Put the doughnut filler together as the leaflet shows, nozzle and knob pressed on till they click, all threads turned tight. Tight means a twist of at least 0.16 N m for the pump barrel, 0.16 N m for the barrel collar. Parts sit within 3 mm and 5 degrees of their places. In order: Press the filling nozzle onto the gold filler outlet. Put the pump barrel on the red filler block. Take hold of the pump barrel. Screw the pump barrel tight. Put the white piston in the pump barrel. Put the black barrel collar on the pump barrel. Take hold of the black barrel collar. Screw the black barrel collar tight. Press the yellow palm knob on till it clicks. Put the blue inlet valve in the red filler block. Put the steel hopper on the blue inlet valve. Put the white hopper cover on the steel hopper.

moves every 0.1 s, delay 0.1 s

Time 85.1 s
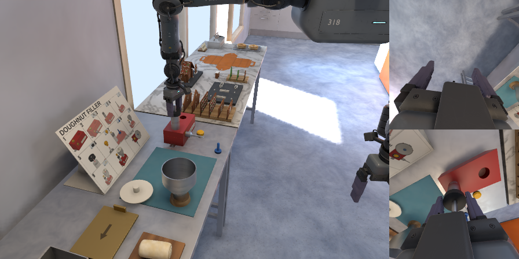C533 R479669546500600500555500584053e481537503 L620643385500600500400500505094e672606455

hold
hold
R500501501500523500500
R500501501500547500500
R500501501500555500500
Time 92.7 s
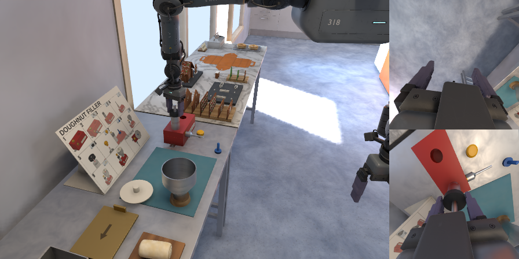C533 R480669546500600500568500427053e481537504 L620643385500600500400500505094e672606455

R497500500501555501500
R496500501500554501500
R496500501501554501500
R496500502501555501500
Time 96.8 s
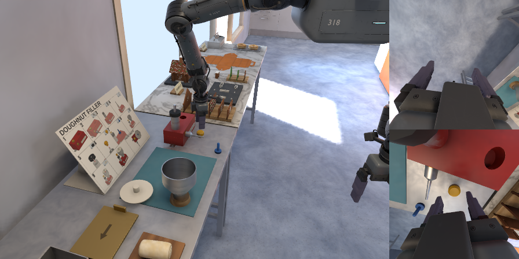C533 R509692554500600500479500598058e490558520 L620643385500600500400500505094e672606455

R499503500
R500500500
hold
hold
R500508500
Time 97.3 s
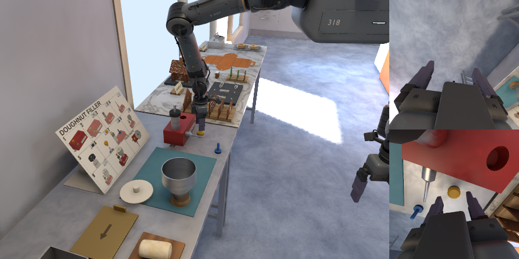C533 R509693554500600500479500598058e490559520 L620643385500600500400500505094e672606455

R500516500
R501521500
R500521500
R499518500
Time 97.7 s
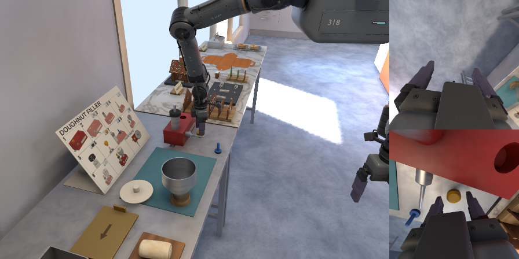C533 R509701554500600500479500598058e494564522 L620643385500600500400500505094e672606455

R500512500501500500467
R500506501
R500503500
hold
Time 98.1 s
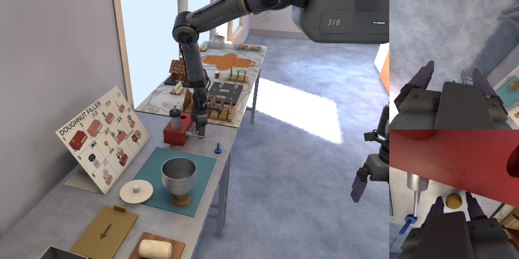C533 R509705554500600501479499598041e495567523 L620643385500600500400500505094e672606455

hold
hold
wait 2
R499492500
R499483500500499500500
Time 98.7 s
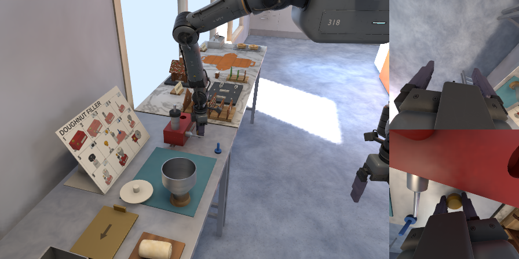C533 R509704554500600501479499598036e495566523 L620643385500600500400500505094e672607455

R499470500499493500500
R499459500500485500500
R496453499500473500500
R493452498500463499500
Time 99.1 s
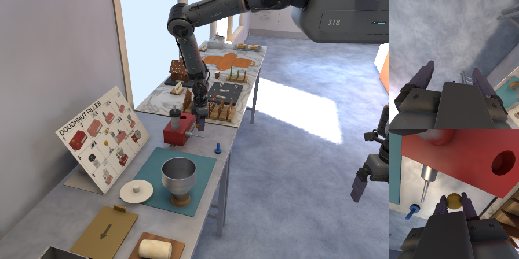C533 R509689554499600501463499593036e488554517 L620643385500600500400500505094e672607455

R490452498500459499500
R486453496500458499500
R481456494499458499500
R476459493499458500500
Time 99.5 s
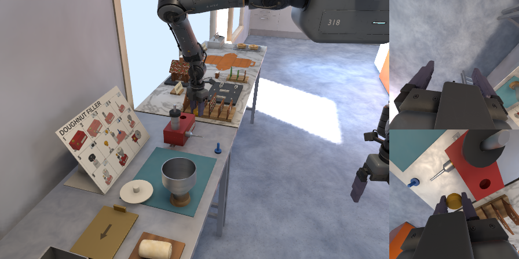C533 R504668552500600501416499554036e482540507 L620643385500600500400500505094e672607455

R470464492500458500500
R465469490500460500500
R462474489500467499500
R463481490500476500500
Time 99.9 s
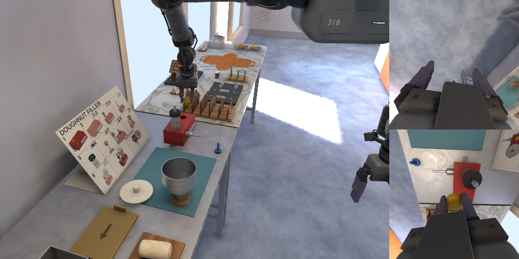C533 R490653548500600501400500496036e480528496 L620643385500600500400500505094e672607455

R473493493500487500500
R485504496
R494506498
hold
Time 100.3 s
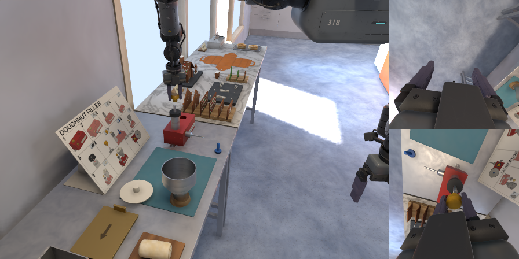C533 R479651546500600501402500479036e480527495 L620643385500600500400500505094e672607455

hold
R500500500
hold
R500500500500499500500
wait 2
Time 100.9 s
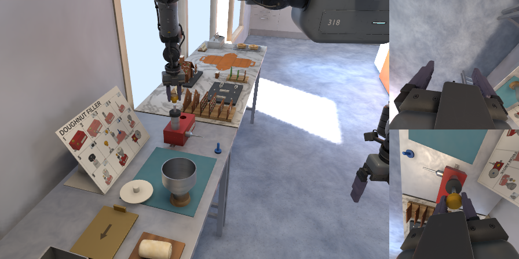C533 R479651546500600501402500478036e480527495 L620643385500600500400500505094e672606455

R500505499501500501500
R501510498
R501511498
R500510499
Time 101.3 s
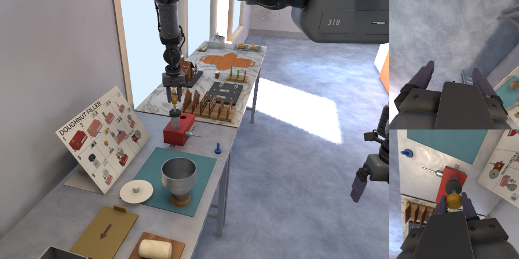C533 R480654545499600502402500478036e480528496 L620643385500600500400500505094e672606455

R501510500500501500500
R503510499
R503509498499501499500
R504510498
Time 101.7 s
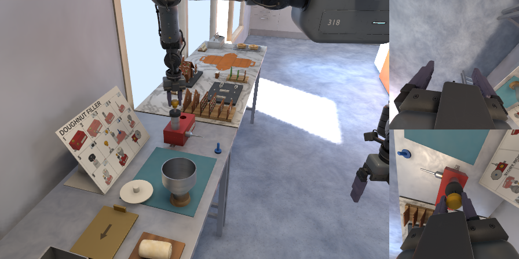C533 R480657545499600501402499479036e480530497 L620643385500600500400500505094e672606455

R505511498
hold
R505510497
hold
